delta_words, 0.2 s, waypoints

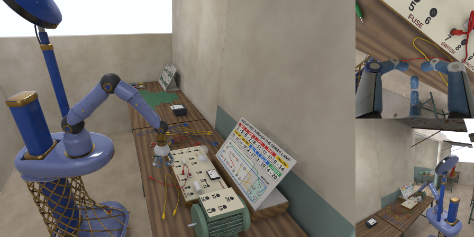R -83 795 894, 0 100 0, 36 0 -93, 28, tips 0 -22 133, 19 11 133, -20 11 132. Base. Camera 909, 0 48 88, 100 -1 0

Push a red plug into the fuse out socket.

R left 36 down 26 away 2 cw 19 close 1t500500500i500500500
